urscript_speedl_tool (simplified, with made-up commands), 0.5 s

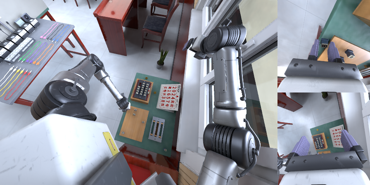R 286 358 372, 5 82 57, 91 19 -36, 94. L -120 847 187, 0 100 0, 100 0 -1, 28. Base. Head 57 68. Camera 875, 0 93 37, 100 0 0

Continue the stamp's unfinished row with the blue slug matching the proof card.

right: speedl(in_tool([0.000, 0.000, 0.000, 0.00, 0.00, 0.00]), a=5)
right: rq_move(0)
left: speedl(in_tool([0.001, 0.000, 0.000, 0.00, 0.00, -0.02]), a=5)
left: rq_move(234)
set_base([0.000, 0.000, 0.000])
set_head([0.00, 0.00])
